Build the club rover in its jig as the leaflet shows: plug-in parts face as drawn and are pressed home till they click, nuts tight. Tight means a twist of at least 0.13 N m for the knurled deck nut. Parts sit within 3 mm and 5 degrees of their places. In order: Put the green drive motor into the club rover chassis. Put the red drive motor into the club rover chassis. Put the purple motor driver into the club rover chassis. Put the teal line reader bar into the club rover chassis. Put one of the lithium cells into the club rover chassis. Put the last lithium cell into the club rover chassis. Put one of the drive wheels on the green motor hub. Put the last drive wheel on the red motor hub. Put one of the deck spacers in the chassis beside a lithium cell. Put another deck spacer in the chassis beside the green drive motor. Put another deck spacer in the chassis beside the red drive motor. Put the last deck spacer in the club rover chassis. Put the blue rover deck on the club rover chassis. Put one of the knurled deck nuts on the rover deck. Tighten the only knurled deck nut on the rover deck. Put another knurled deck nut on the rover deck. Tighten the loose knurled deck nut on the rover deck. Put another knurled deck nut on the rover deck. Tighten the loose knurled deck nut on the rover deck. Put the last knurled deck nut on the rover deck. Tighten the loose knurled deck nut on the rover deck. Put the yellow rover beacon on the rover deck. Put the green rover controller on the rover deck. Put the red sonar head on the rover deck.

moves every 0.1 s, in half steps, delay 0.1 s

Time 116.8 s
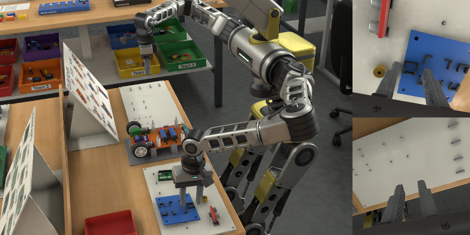C532 R459702667500600500486500599023e503651724 L497734501492600497403491476038e568654486

hold
hold
L500500500
L500500500500500500462
hold
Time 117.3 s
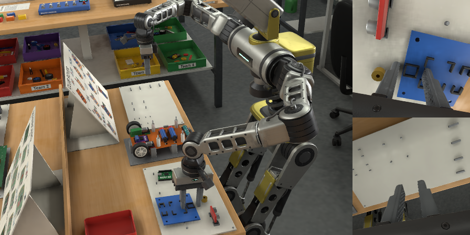C532 R459702667500600500486500599023e503651724 L497735501492600497403491476038e567655486

hold
hold
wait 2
L500482502
L498464508500506500500
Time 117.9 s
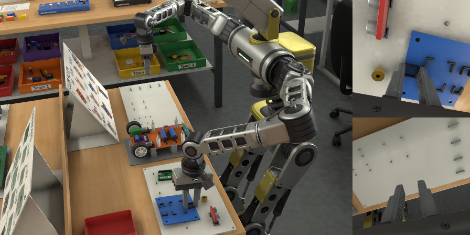C532 R459702667500600500486500599023e503651724 L497735501492600497403491476021e567655486

L489444528498530500500
L482436551497556497500
L477444564495572495500e462468514
L476458570495578495500e455470516
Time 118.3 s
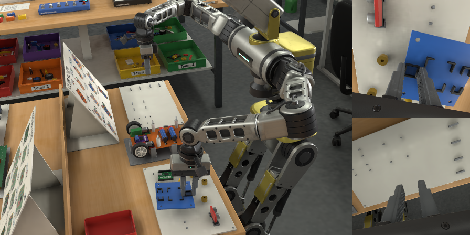C532 R459702667500600500486500599023e503651724 L496727505492600497401491490021e566652487

L475468572495578497500e450476519
L475474574497580497500e450482521
L475478572497580497500e449484523
L474482570497580497500e447486527
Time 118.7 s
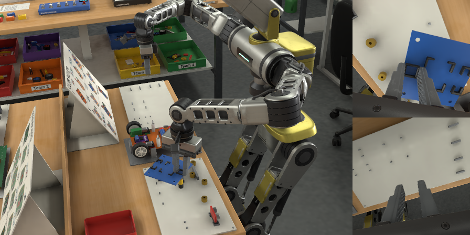C532 R459702667500600500486500599023e503651724 L490718523494600498415496552021e556646491

L473484572497578497500
L475486572497578497500
L475488572499580498500
L475488572499580496500
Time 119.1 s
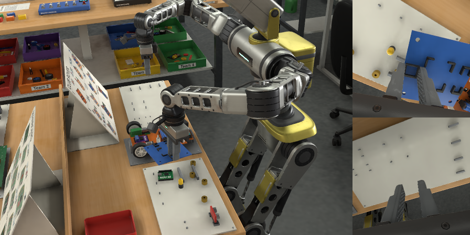C532 R459702667500600500486500599023e503651724 L485714538495600498458500591021e544644497

L476490570499578498500
L474490570499576498500
L476490568499576498500e453496545
L476492568499574498500e454498547
